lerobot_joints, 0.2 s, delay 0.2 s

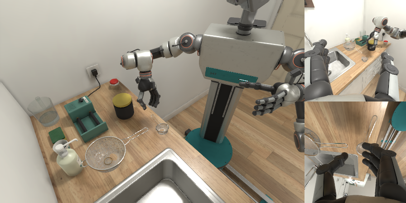R joints 34 65 -14 123 -99 99 62, 453 -331 149, 31 20 -93, -90 39 -21, 34, tips 0 -27 145, 23 25 147, 0 25 147, -23 25 147. L joints 33 24 -1 133 -97 72 -106, 432 85 348, 39 -92 -7, -92 -38 -13, 126, tips 0 76 145, 23 -74 147, 0 -74 147, -23 -74 147. Torso joints 719. Base. Camera 996 -1 769, -63 -36 -68, -45 89 -5
{"right_j1.pos": 34.0, "right_j2.pos": 64.9, "right_j3.pos": -13.5, "right_j4.pos": 122.8, "right_j5.pos": -99.4, "right_j6.pos": 98.7, "right_j7.pos": 62.3, "right_grip.pos": 27, "right_thumb_x.pos": 0.0, "right_thumb_y.pos": -27.0, "right_thumb_z.pos": 144.8, "right_index_x.pos": 23.0, "right_index_y.pos": 24.8, "right_index_z.pos": 146.8, "right_middle_x.pos": 0.0, "right_middle_y.pos": 24.8, "right_middle_z.pos": 146.7, "right_ring_x.pos": -23.0, "right_ring_y.pos": 24.8, "right_ring_z.pos": 146.8, "left_j1.pos": 32.9, "left_j2.pos": 23.9, "left_j3.pos": -1.0, "left_j4.pos": 133.4, "left_j5.pos": -97.0, "left_j6.pos": 72.1, "left_j7.pos": -105.8, "left_grip.pos": 100, "left_thumb_x.pos": 0.0, "left_thumb_y.pos": 75.8, "left_thumb_z.pos": 144.9, "left_index_x.pos": 23.0, "left_index_y.pos": -74.1, "left_index_z.pos": 146.5, "left_middle_x.pos": 0.0, "left_middle_y.pos": -74.1, "left_middle_z.pos": 146.5, "left_ring_x.pos": -23.0, "left_ring_y.pos": -74.1, "left_ring_z.pos": 146.5, "t1.pos": 718.7, "forward.pos": 0.0, "left.pos": 0.0, "turn_left.pos": 0.0}

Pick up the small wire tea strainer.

{"right_j1.pos": 33.2, "right_j2.pos": 66.5, "right_j3.pos": -19.7, "right_j4.pos": 123.2, "right_j5.pos": -97.1, "right_j6.pos": 99.4, "right_j7.pos": 77.5, "right_grip.pos": 27, "right_thumb_x.pos": 0.0, "right_thumb_y.pos": -26.9, "right_thumb_z.pos": 144.9, "right_index_x.pos": 23.0, "right_index_y.pos": 24.6, "right_index_z.pos": 146.7, "right_middle_x.pos": 0.0, "right_middle_y.pos": 24.6, "right_middle_z.pos": 146.7, "right_ring_x.pos": -23.0, "right_ring_y.pos": 24.9, "right_ring_z.pos": 146.8, "left_j1.pos": 32.9, "left_j2.pos": 23.9, "left_j3.pos": -1.0, "left_j4.pos": 133.4, "left_j5.pos": -97.0, "left_j6.pos": 72.1, "left_j7.pos": -105.8, "left_grip.pos": 100, "left_thumb_x.pos": 0.0, "left_thumb_y.pos": 75.8, "left_thumb_z.pos": 144.9, "left_index_x.pos": 23.0, "left_index_y.pos": -74.1, "left_index_z.pos": 146.5, "left_middle_x.pos": 0.0, "left_middle_y.pos": -74.1, "left_middle_z.pos": 146.5, "left_ring_x.pos": -23.0, "left_ring_y.pos": -74.1, "left_ring_z.pos": 146.5, "t1.pos": 718.6, "forward.pos": 0.1, "left.pos": 0.2, "turn_left.pos": 0.0}
